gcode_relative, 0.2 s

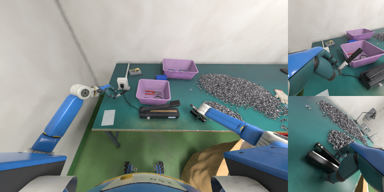R 540 -482 21, 0 0 -100, 47 -88 0, 62, tips 15 9 125, 21 85 126, 4 85 125. L 572 194 253, 0 -57 -82, -100 0 0, 6, tips 16 -37 123, 20 -58 124, 4 -58 124. Base. Head 0 49. Camera 132 -1 754, 66 0 -75, 0 -100 0

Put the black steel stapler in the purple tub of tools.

T1 G91 G1 X0.0 Y0.0 Z0.0 A0.0 B0.0 C0.0 S54.2
T1 M100 (thumb) -0.1 3.6 0.0
T1 M100 (index) 0.0 -5.4 0.0
T1 M100 (middle) 0.0 -5.7 0.0
T2 G91 G1 X0.0 Y0.0 Z0.0 A0.0 B0.0 C0.0 S0.0
